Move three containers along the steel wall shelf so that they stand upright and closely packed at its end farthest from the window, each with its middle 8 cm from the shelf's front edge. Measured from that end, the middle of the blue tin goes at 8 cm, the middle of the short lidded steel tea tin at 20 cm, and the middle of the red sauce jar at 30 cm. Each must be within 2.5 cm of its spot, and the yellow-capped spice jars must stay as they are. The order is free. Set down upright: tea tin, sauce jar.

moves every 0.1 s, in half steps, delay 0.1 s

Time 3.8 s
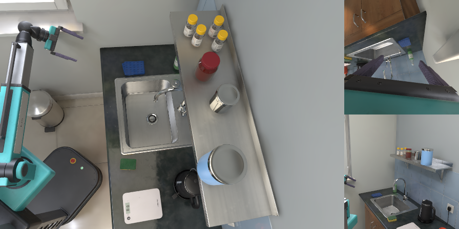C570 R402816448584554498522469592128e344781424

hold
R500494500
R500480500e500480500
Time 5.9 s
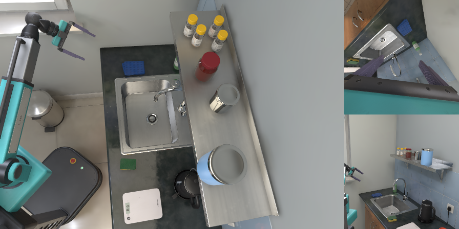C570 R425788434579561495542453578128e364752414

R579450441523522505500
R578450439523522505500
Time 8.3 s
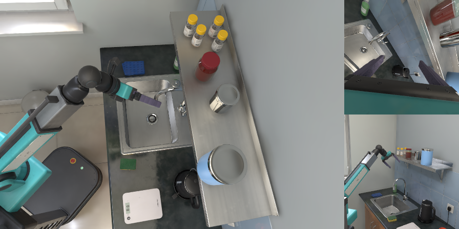C570 R507726336571570505561442447128e439693326

R543448411526520495500
R543446411525520493500
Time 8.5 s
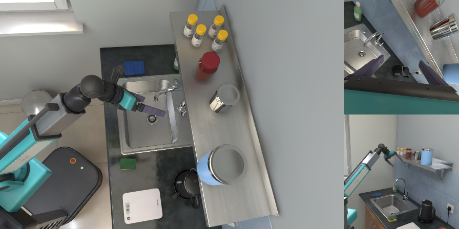C570 R510722329572569506558445439128e443689317

R543446411525520493500
R541446412527520493500
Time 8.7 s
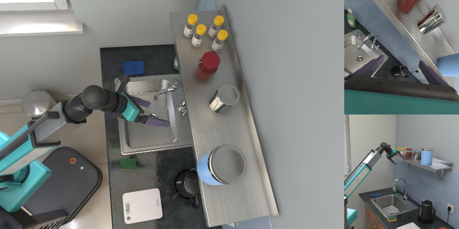C570 R516714318574567508550452428128e446685308

R542446409527520493500
R542448409528520495500
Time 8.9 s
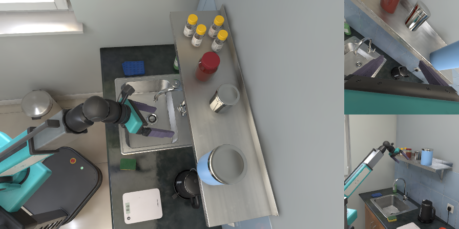C570 R519710311576565509546458422128e449682299

R543448411528518495500
R543448411527518493500
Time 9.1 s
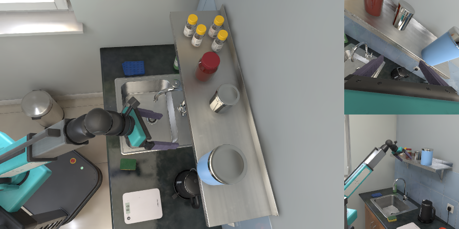C570 R525703298578562510537468413128e452678290

R544448408527518493500
R544450408527518493500
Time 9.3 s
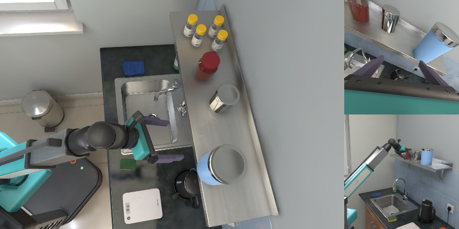C570 R530698289580559512531476408128e455675281

R544452408528518495500
R544456413528516495500
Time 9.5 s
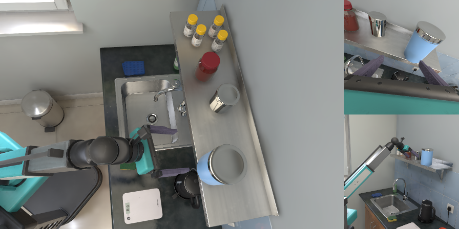C570 R535692279582556513525485404128e459671272

R536466428521512495500
R528476448515508495500
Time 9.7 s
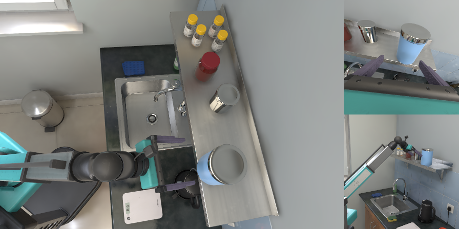C570 R539688270583554514519495402128e462668263

R516486473508506497500
hold
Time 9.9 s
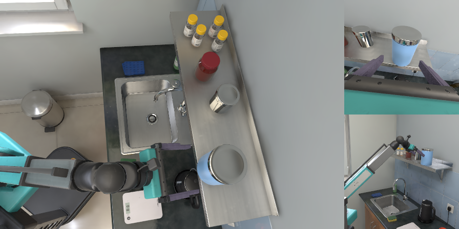C570 R542686265584552514517500401128e465667258

hold
hold
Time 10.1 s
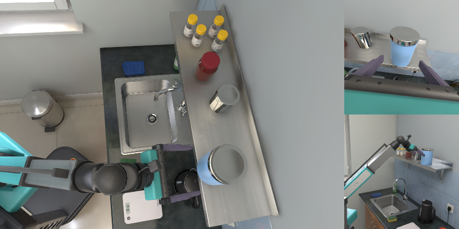C570 R542685265584552514516500401128e465666257

R516504503
R535510505
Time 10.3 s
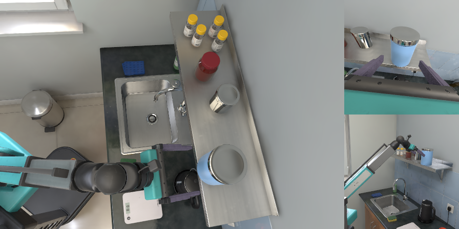C570 R542685265584552514516500401128e465667257

R556516508
R567518510
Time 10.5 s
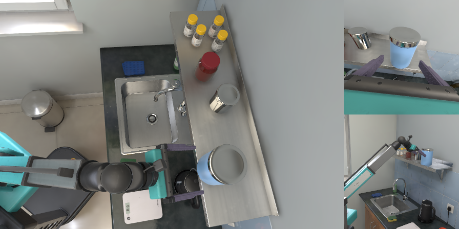C570 R547687265584552513516500401128e468667258

R572518513
R574520512
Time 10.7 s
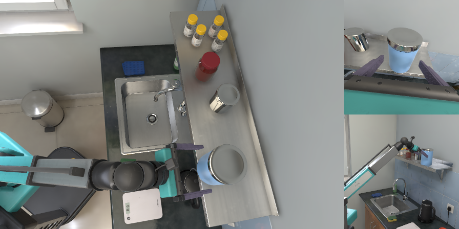C570 R552688266584552514516500401128e475668258

R570520512
R565518509
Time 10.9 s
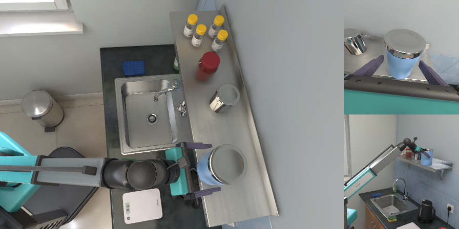C570 R562691268584552514516500401128e482670260

R547512507
R531508504
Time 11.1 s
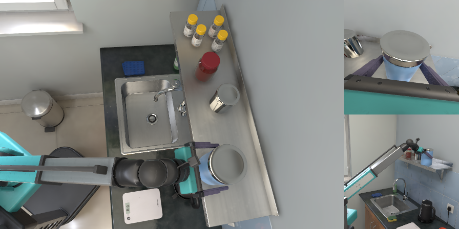C570 R569693269584552514516500401128e489671261

R514502504
hold
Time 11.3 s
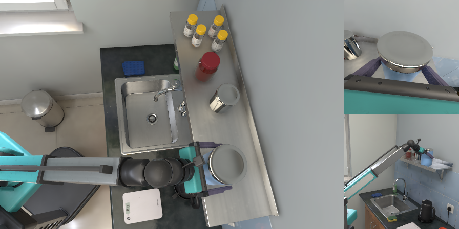C570 R572693269584552514516500401128e492672261

hold
hold
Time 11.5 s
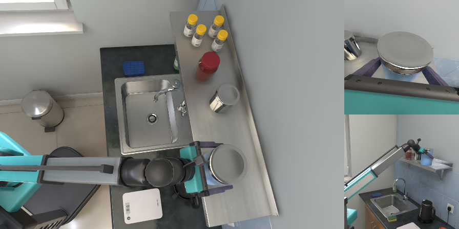C570 R572693270584552514516500401128e493672261

R500500500502500499460
R500500500502500499460
R500500500500500500460
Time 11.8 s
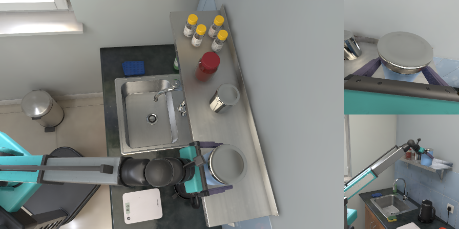C570 R572693270585552514516500401128e492672261

R500500500500500500460
R500498500500500500490
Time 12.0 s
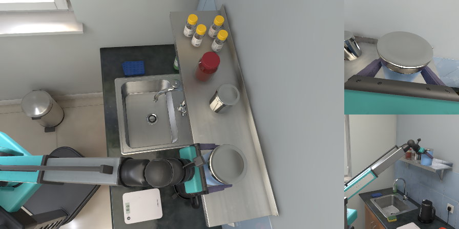C570 R572693270585551514516500401116e492672261

R500490500500500500490
R500478500500500500490
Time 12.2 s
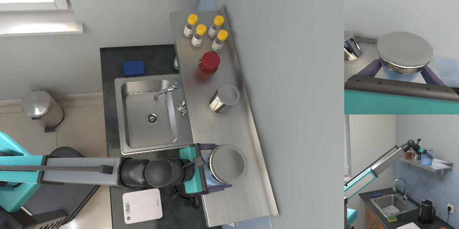C570 R572693270585551514516500401116e492672261

R500468500
R498468501
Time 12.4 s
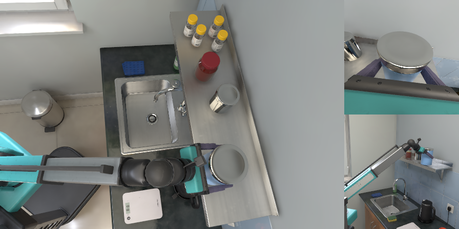C570 R572692269584552514516501401116e493671261

R498478501
hold
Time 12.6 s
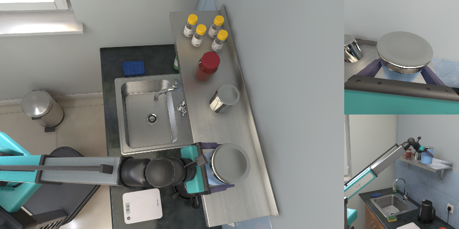C570 R572688269584552514516500401116e493667261

R500498500499500498500
hold
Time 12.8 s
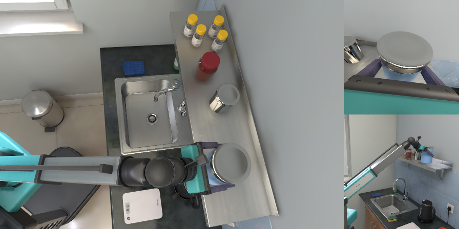C570 R572687270584552514516500401116e493667261

hold
R507498483
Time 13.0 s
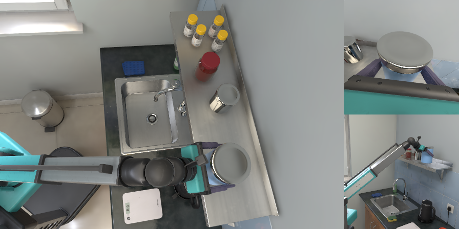C570 R572687269585551514516500401116e493667261

R517498462500502500500
R530498439500506500500
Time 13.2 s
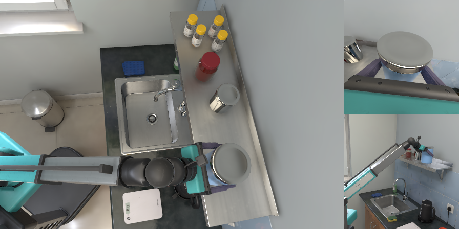C570 R572687268585551514516500401116e493667260

R537498424500510500500
R542496413500512500500
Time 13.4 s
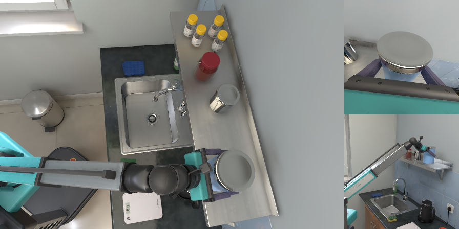C570 R575687262585551512514500401116e496667255

R541498412500510500500
R531512430500506500500
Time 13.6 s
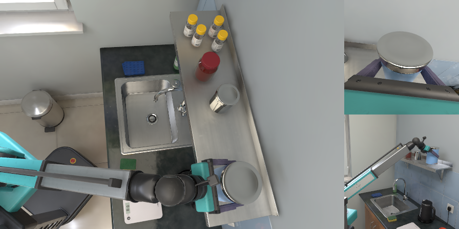C570 R580687253585552509510500401116e500666250

R520526453
R508528480
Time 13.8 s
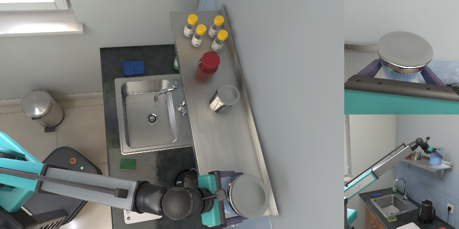C570 R584689245585552507508500400116e504667243

R501522496
R498510501
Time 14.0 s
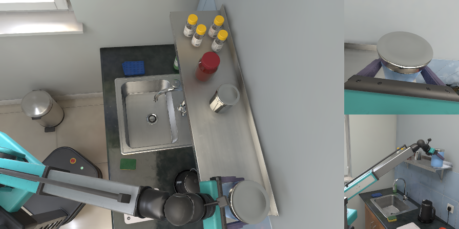C570 R585692242585552507508500400116e505670241

hold
hold
